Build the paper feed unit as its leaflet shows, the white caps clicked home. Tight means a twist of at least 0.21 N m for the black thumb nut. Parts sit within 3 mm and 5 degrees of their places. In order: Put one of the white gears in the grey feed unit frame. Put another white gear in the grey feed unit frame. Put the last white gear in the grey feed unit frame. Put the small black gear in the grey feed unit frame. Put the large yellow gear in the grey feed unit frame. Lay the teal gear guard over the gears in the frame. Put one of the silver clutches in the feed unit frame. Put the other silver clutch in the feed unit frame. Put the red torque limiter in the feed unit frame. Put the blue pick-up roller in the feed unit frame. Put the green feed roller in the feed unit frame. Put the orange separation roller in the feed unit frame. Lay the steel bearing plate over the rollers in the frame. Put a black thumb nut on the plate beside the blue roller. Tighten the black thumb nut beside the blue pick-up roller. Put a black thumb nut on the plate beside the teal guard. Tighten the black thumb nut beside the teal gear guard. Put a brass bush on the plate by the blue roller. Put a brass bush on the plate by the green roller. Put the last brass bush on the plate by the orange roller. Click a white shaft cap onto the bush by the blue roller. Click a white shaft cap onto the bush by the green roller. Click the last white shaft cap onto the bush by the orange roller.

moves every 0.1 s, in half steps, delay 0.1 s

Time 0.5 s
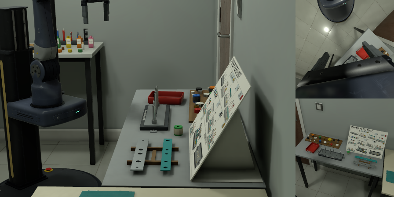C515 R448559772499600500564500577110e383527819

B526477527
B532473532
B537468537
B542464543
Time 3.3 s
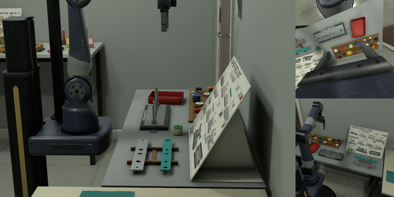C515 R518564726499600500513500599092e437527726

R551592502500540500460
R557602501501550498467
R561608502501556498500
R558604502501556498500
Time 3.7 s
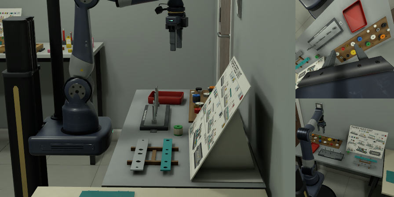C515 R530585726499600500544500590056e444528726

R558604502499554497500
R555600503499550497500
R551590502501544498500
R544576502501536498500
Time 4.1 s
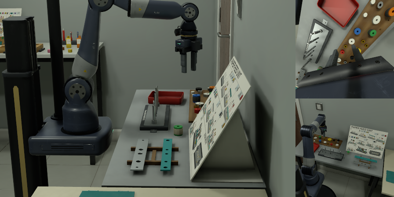C515 R542607727499600500575501566045e458531726

R533560500501526498500
R526548500501516498500
R519534500498510499500
R512522500498504499500
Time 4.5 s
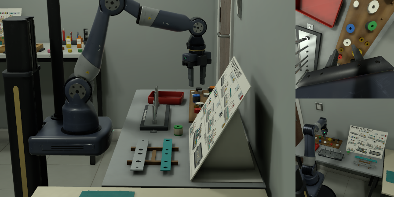C515 R549620727499600500585500552045e468534726

R504508501
hold
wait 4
R497498498
hold
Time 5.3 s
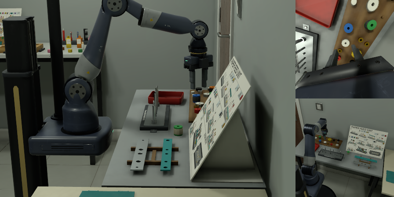C515 R550622728500600500586500551045e470535726

hold
hold
R501514498
R502530497
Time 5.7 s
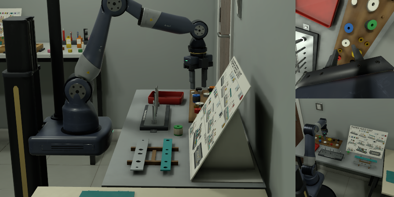C515 R550622727500600500586500551045e470535726

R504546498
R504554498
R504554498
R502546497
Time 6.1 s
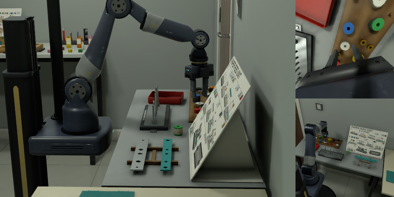C515 R551633727500600500586501551045e474537726

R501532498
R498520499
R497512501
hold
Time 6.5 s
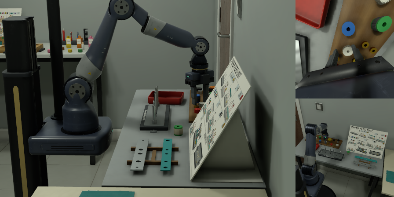C515 R552638727501600500586499551045e477539726

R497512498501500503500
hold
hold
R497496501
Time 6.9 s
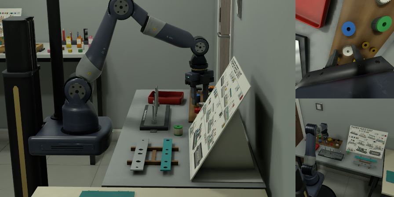C515 R552638727501600500586499551045e477539726

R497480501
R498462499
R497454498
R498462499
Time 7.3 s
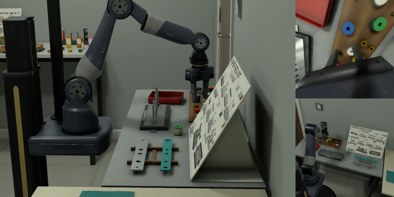C515 R552633727500600500586500551045e475538726

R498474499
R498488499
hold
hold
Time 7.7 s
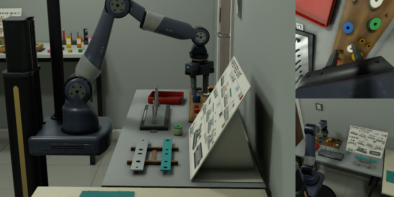C515 R551628727500600500586500551045e473537726

R509500497502514501500
R519502493502526501500
R524506489500534500500
R525506490499536502500
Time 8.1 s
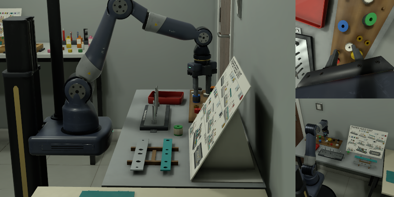C515 R554629726499600501592500540045e475538726

R520504491500524500500
R513502494500508500500
hold
R501500498
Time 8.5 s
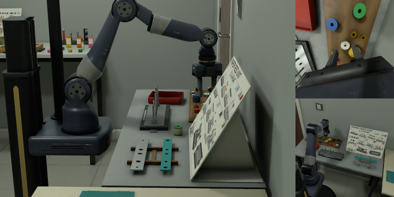C515 R559630725499600500597501526045e480541725

hold
hold
R498512499
R498526499
R498536499
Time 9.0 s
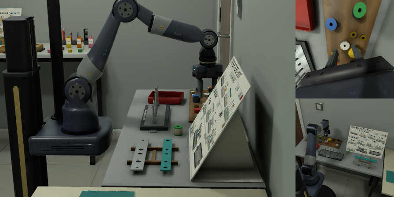C515 R559632724499600500596501526045e480541725

R498536499
R500528500
R498518499
R498508499
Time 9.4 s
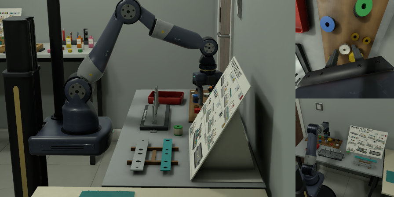C515 R559639724498600500596501526045e483543725

hold
hold
hold
R498498499500500500460
R498498499500500500460
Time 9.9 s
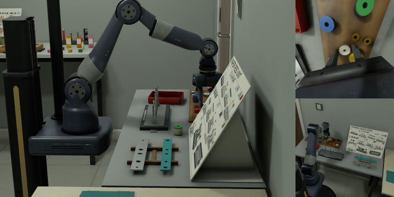C515 R559639724499600500596501526045e483543725

R498498499501500498460
R499498502501500498466
hold
hold
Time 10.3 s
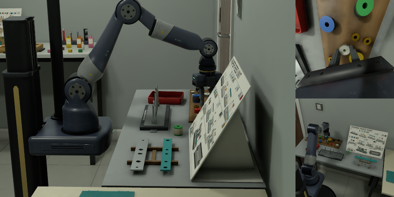C515 R559639725499600501596501526031e483543725

R498490499
R498476499
R495454497500502500500
R489432495500504500500
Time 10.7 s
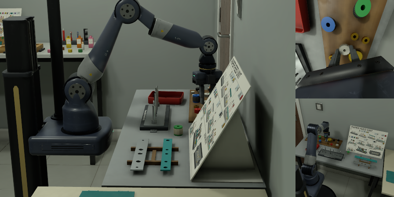C515 R559636725499600501596501526031e482542725

R466418490500510500500
R434416483499516502500
R410420477499520502500
R399428472502522501500
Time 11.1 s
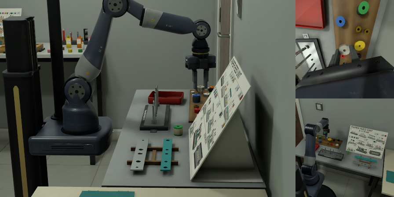C515 R549619722499600500598501517031e471536725

R394438472502524501500
R394442472499524502500
R400452473499520502500
R411468475501516503500
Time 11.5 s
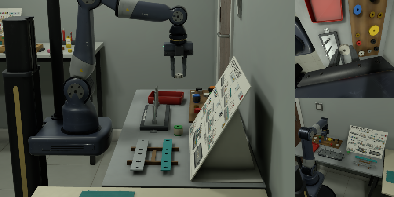C515 R527605716500600501600500500031e448528724

R425484480501512503500
R437494483499510502500
R451500487
R468502491
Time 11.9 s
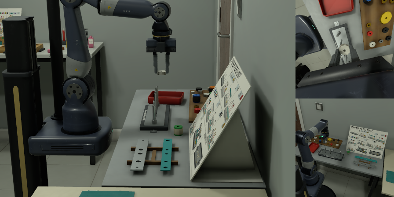C515 R512602712499600501600501492031e432527726

R482502495
R492500497
hold
hold
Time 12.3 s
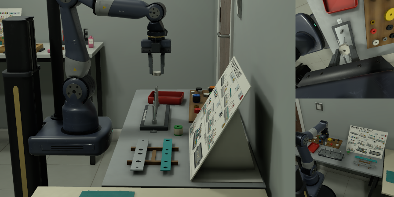C515 R508603711499600501600501492031e428527727

hold
hold
hold
R501502498
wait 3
R498514499
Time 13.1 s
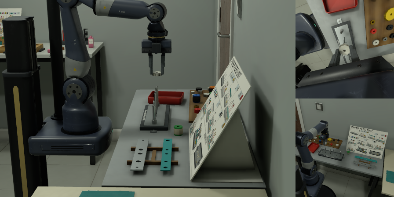C515 R509603711499600501600501492031e428527727

R497530501
R497540501
R497540501
R497532498
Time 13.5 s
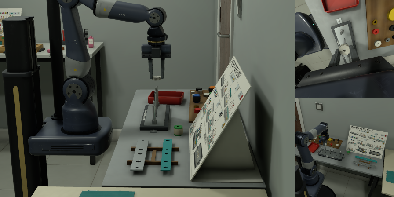C515 R508608711498600501600502492031e429527726

R498522499
hold
hold
R498500499
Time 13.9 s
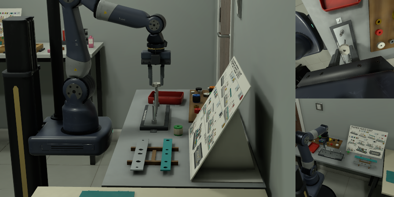C515 R508614711499600501600502492031e430527726

hold
hold
R500500500
R500504500
R500506500
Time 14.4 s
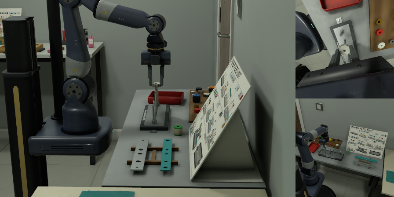C515 R508614711499600501600501492031e430527726

R500506500
R500506500
R498506499
hold
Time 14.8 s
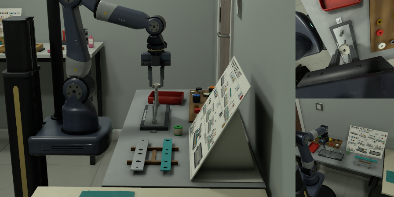C515 R508615711499600500600501492031e431527726

R500504500
hold
hold
hold
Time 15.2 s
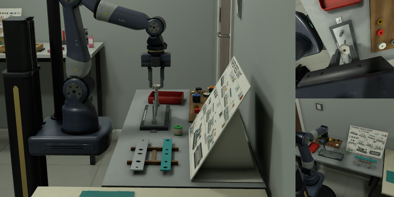C515 R508616711499600500600501492031e431527726

R500512500
R500526500
R500540500
R499548502
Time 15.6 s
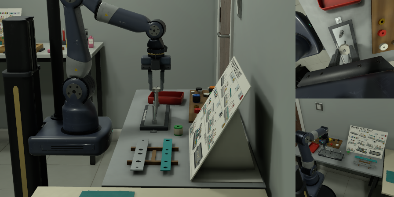C515 R508620711498600500600502492031e432527726

R499552502
R500552500
R500548500
R499540502
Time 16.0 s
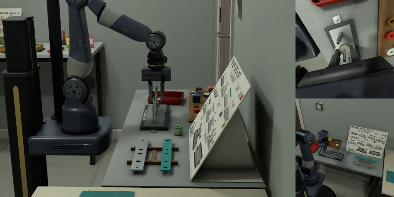C515 R508631711498600501600502492031e438527725

R499526502
R499518502
R499510502502500501500
hold
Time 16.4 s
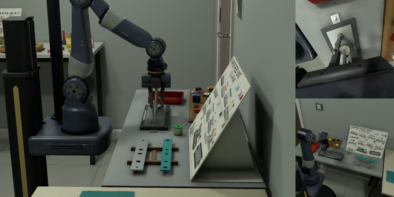C515 R508636711499600500600501492031e441527724

hold
hold
R500500500
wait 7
R500500500500500500511
hold
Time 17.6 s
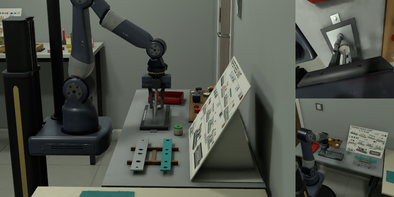C515 R508637711498600500600502492031e442527724

hold
hold
R498494499
R498478499
